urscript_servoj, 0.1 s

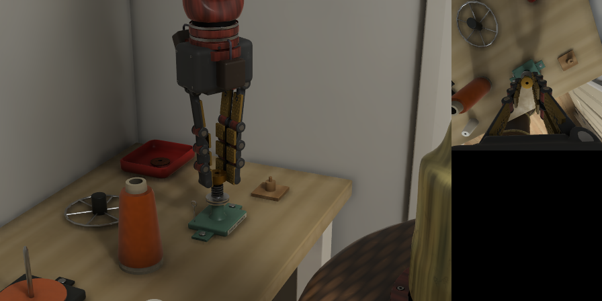R joints 28 23 34 89 0 33 168, 531 -265 84, 0 0 -100, -27 -96 0, 24. Torso joints 261. Base. Camera -81 457 496, 59 -71 -38, -77 -63 -1
servoj([0.4887, 0.3971, 0.6008, 1.5548, -0.0006, 0.5814, 2.9276])
rq_move(209)
set_torso([0.261])
set_base([0.000, 0.000, 0.0000])

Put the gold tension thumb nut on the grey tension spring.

servoj([0.4893, 0.3989, 0.6008, 1.5538, -0.0005, 0.5822, 2.9288])
rq_move(190)
set_base([0.000, 0.000, 0.0001])
